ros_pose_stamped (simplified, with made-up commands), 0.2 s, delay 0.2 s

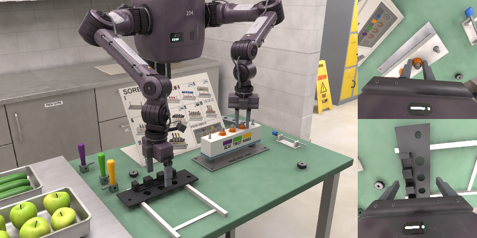R 524 -382 60, 0 0 -100, 100 0 0, 98. L 475 29 114, 0 0 -100, 71 71 0, 27. Base. Camera 1336 -859 604, -77 53 -36, 57 82 -2
right_pose: {position: {x: 0.5245, y: -0.3821, z: 0.0598}, orientation: {x: -0.707, y: -0.707, z: -0.001, w: 0.001}}
right_gripper: {position: 0.0978}
left_pose: {position: {x: 0.4754, y: 0.0290, z: 0.1136}, orientation: {x: -0.383, y: -0.924, z: 0.001, w: 0.000}}
left_gripper: {position: 0.0273}
base: {forward: 0.0000, left: 0.0000, turn_left: 0.000}

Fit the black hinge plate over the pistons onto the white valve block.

right_pose: {position: {x: 0.5247, y: -0.3822, z: 0.0295}, orientation: {x: -0.707, y: -0.707, z: -0.001, w: 0.001}}
left_pose: {position: {x: 0.4756, y: 0.0291, z: 0.1131}, orientation: {x: -0.383, y: -0.924, z: 0.001, w: 0.000}}
left_gripper: {position: 0.0338}
base: {forward: 0.0000, left: -0.0001, turn_left: 0.000}
